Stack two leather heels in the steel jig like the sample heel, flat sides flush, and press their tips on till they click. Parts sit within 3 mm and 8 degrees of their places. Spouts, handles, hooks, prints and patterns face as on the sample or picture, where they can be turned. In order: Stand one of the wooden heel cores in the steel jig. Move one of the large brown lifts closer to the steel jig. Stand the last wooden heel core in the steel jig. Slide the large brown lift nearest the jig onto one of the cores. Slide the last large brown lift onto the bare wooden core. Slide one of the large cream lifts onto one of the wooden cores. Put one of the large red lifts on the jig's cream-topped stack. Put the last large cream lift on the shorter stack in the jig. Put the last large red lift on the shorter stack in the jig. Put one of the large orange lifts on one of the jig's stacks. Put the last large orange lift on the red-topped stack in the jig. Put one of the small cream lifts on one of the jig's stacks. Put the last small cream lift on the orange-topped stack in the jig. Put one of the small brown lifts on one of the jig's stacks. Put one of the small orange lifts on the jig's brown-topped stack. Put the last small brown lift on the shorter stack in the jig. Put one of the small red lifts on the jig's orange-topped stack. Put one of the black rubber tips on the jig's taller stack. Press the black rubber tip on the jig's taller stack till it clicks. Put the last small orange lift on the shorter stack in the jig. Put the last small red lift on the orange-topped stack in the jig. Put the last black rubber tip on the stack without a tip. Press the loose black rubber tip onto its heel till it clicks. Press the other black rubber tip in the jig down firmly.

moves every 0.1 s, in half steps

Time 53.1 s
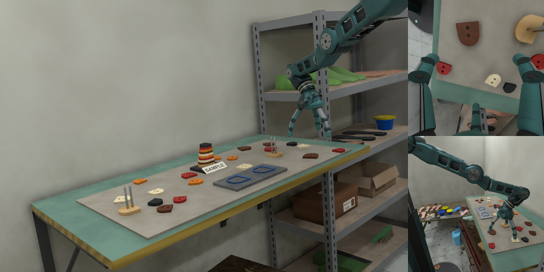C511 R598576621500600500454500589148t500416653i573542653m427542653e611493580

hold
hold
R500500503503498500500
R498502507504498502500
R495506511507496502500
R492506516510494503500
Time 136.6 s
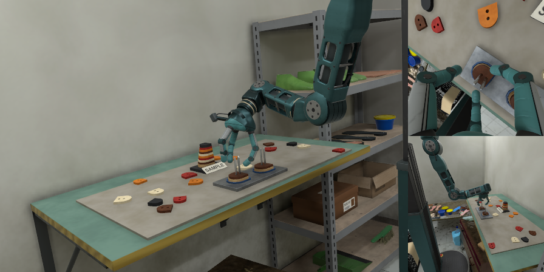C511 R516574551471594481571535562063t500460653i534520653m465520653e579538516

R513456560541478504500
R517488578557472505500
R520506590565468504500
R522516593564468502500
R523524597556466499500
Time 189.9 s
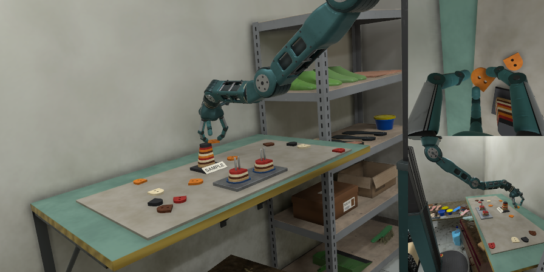C511 R501571634493593537519537409038t500478650i527515653m474515653e550518546

R500462500e500462500
R500464500e502462499
R500474500e500460500
R500488500e500472500
Re500490500
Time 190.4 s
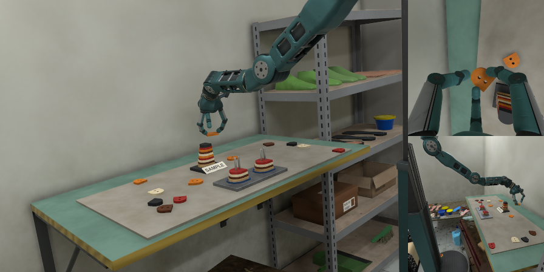C511 R501565634493593537519537409038t500478650i527515653m474515653e550509546

hold
hold
hold
hold
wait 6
R501486493504508505500
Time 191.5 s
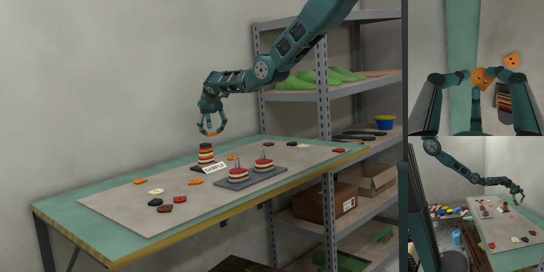C511 R501565634493593537518538409038t500478650i527515653m474515653e550509546

R502474484508520508500
R504474465509544511500
R507476451514566516500
R508482444515576519500
R507486442515580524500
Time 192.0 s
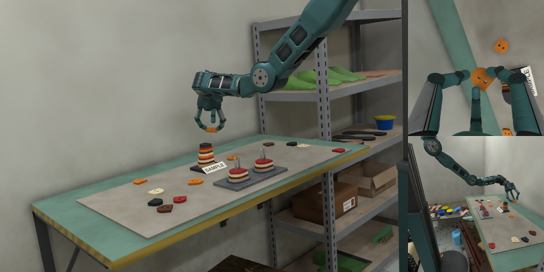C511 R503559623501587549467546418038t500478650i527515653m474515653e546514537

R508492444514580531500
R509494446513578538500
R511496447511574545500
R511496447511570550500
R511500447512566556500
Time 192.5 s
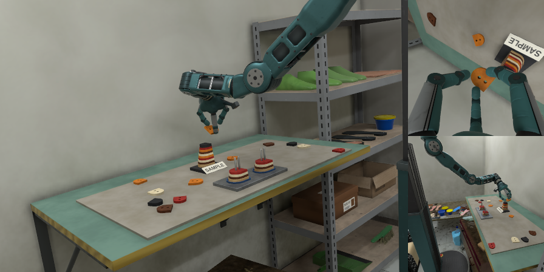C511 R505557609502582557410526465038t500478650i527515653m474515653e541513532

R511502447512560561500
R511502451510552568500
R512504453511546574500
R513504455510538577500
R514504457508532577500
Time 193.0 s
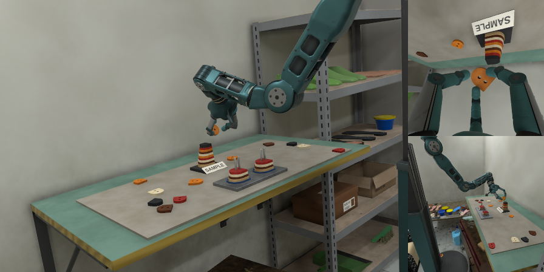C511 R507558597478570568407464507038t500478650i527515653m474515653e553527522

R513502455496530579500
R513502450480526579500
R513502450468522576500
R513504450459518571500
R512506449451516566500
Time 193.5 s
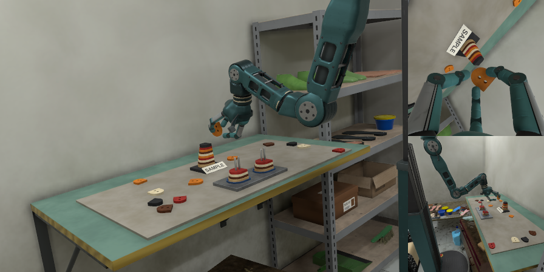C511 R510558583449560561454421540038t500478650i527515653m474515653e572537513

R511506447443516563500
R511506447438516558500
R510506449436514553500
R510508449432516550500
R508508450430518544500
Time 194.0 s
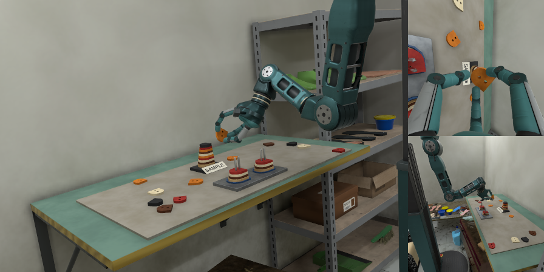C511 R512560570429558539496441581038t500478650i527515653m474515653e584540509

R509508452425522533500
R508506455421524520500
R504506459420526503500
R502504466423528484500
R502504471426530472500
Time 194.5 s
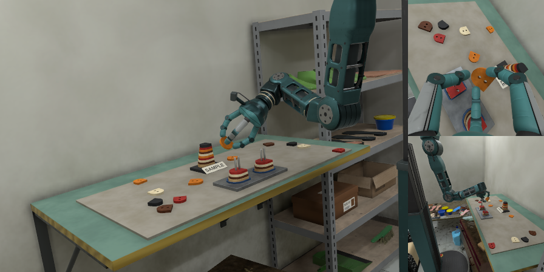C511 R515562557431571510528513595038t500478650i527515653m474515653e586540509

R502506471429532464500
R501506473433536458500
R502506475439536453500
R502506479451532454500
R500508485462526460500
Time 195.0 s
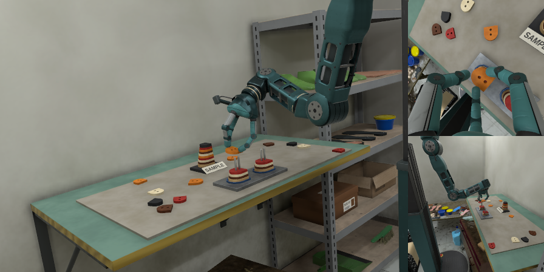C511 R516564550462591482565539565038t500478650i527515653m474515653e580538516

R500510489476518471500
R501508493486512484500
hold
R501500497
hold
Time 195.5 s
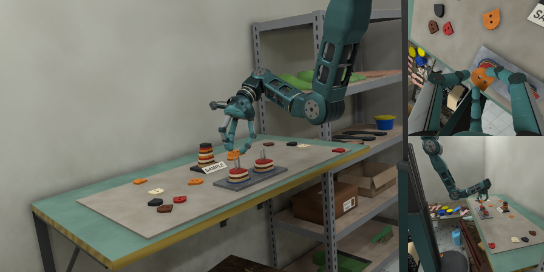C511 R516566548471593477573538557038t500478650i527515653m474515653e578537518

R500500500
hold
hold
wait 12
R501502502497494499500
R501506502495490498500
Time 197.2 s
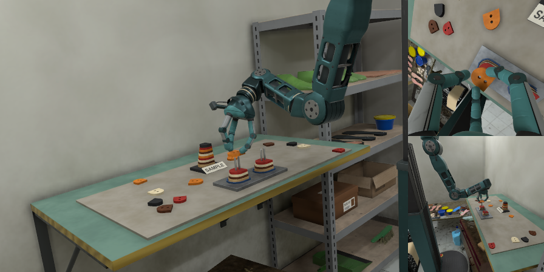C511 R516566548471593476573538557038t500478650i527515653m474515653e578537518

R501510502
R501512502
R502514499
R502518499
R500526500
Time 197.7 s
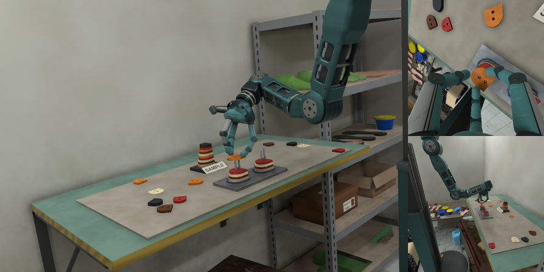C511 R516569549472592473571538559038t500478650i527515653m474515653e578537519

R500534500
R500538500
R500536500
R500524500
R500512500
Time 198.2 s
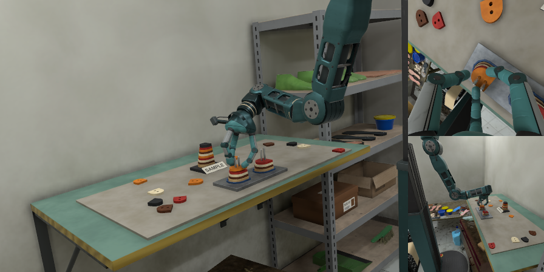C511 R516578549472592473571538559038t500478650i527515653m474515653e578537518

hold
R500502500
hold
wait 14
R500500500t500499500i492495497m508495496
R500498500t500493501i498499498m502499498
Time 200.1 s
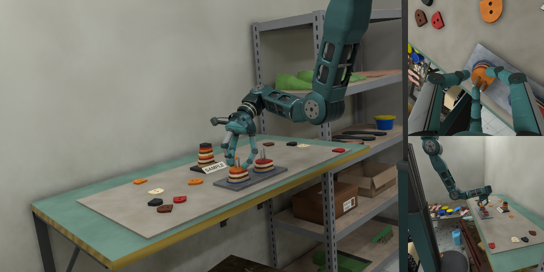C511 R516578549472592474571538559038t500478651i527515653m474515653e578537518

Rt500487502i504502499m496502499
R500494500t500486502i506503500m494504500
R500478500i507504500m493504500
R498462501503496503500i504502500m496502500
R486442504517486510500
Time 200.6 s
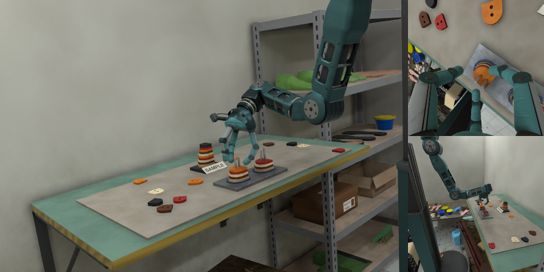C511 R516574549472592474570538560058t500463653i533519652m468519652e578537518

R471434509533476516500
R459450512548466520500
R452478515558460522500
R443502519560456521500
R437514521559452515500
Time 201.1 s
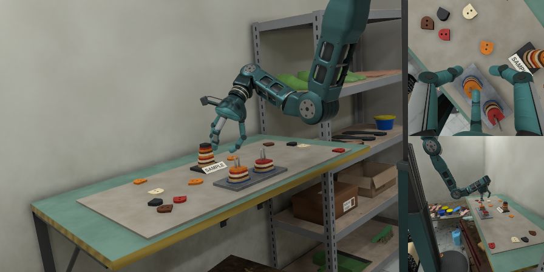C511 R505565553459591504541514590058t500463653i533519652m468519652e574537518

R432524524556446508500
R429534527549444502500
R428546530536442497500
R430550529525442493500
R443550523515450493500
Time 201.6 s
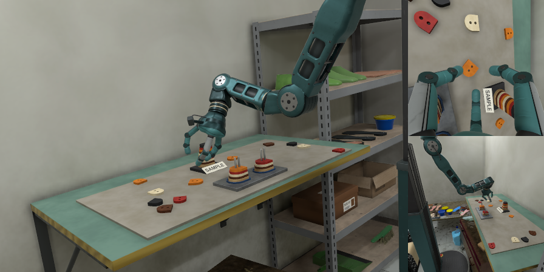C511 R486574561451586515491477597058t500463653i533519652m468519652e560530524

R457548517507460497500
R478538510502476499500
R493524503499490498500
R500512500
hold
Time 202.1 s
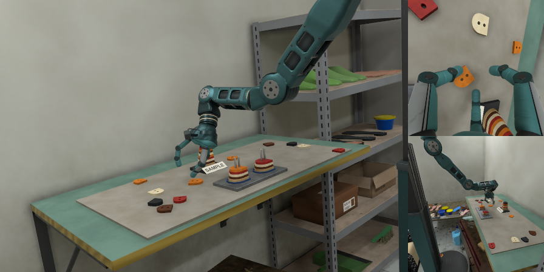C511 R480583563451587508471475592058t500463653i533519652m468519652e552522531

hold
R500500500500500500500
hold
hold
R500514500t500501500
R499528498t500504499i496498499m505497499
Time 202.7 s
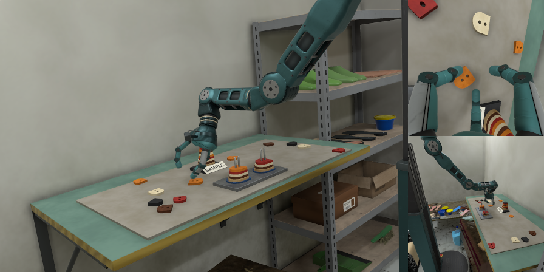C511 R480585563451587508471475593058t500463653i533519652m468519652e552522531

R499528498t500503500i499499500m502499500
R500520500t500502500i499499500m502499500
R500512500t500505499i495497499m505497499
R500506500t500501500i500500501m501500500
R500502500t500499500i499500501
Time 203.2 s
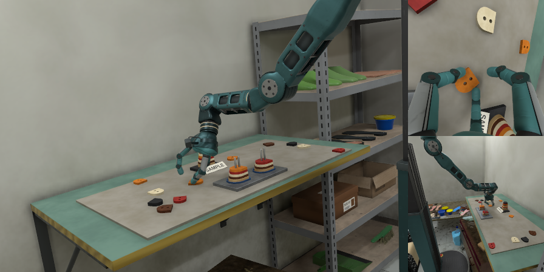C511 R480589563451587508471475592050t500467652i530517652m472516652e551521531

hold
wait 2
R500502500t500505500i495497500m504498500
R500504500t500511500i490494500m509495500
Rt500509500i493496500m507496500
Rt500504499i495497498m505497499
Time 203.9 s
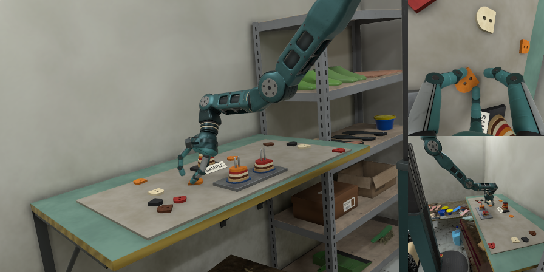C511 R480589563451587508471475592039t500472653i522513653m474515653e551521531

R500504500t500504498i495497497m507496497
hold
hold
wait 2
R502500499
R504486498500502500500
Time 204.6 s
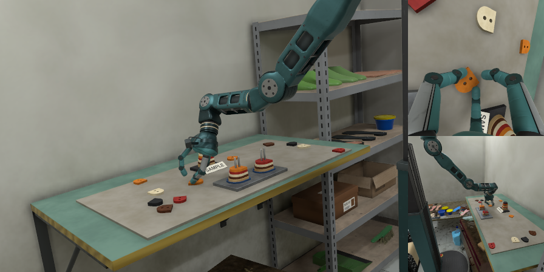C511 R480589563451587508471475593036t500472652i518510650m474515653e551521531

R507470501500508500500t500503499i501501501m506497498
R526456504502528499500t500502499i503502501m504498498
R547452503500548500500
R563452503501564502500
R570456506501574502500m504498499
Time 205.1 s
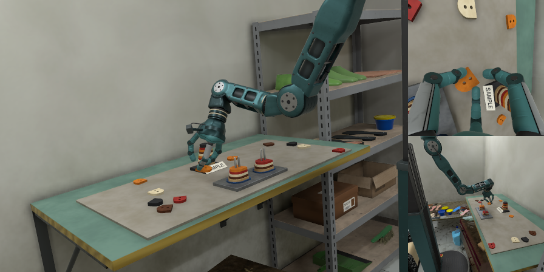C511 R491578564457587526508475596038t500471652i521512651m475514652e562531523

R575464506500580500500t500504499i499500500m505497499
R575468506500582500500
R573472507500580500500t500505498i498499499m506497498
R571474508500580500500i498499499
R574476509500582500500
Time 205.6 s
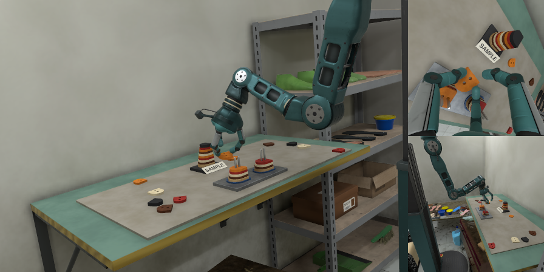C511 R511569567487587548571475565037t500471652i519511650m475514652e576539510

R574478509500580500500
R572480509500580500500
R573482511500582500500
R573484511500582500500
R573488511500580500500
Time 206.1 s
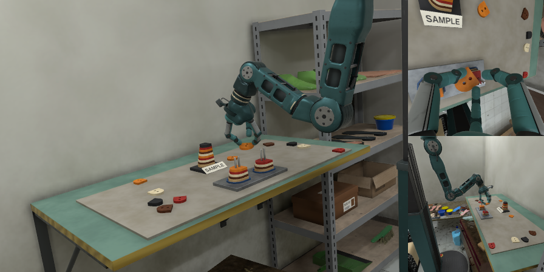C511 R532564570522587544597476500037t500471652i519511650m475514652e580540505

R565494508501572497500
R553500507501558497500
R537506505500542500500
R522510505500524500500
R510508502499510498500
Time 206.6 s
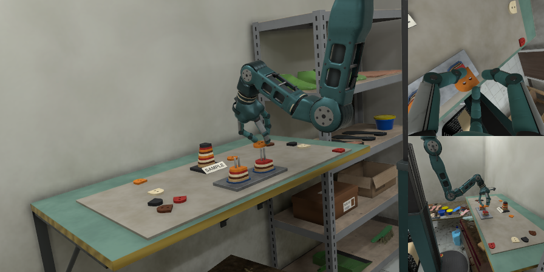C511 R543565571538587532589475462037t500471652i519511650m475514652e580540506

hold
R500500500502500499500
R500500500
R500500500500500500500
hold
R500500500
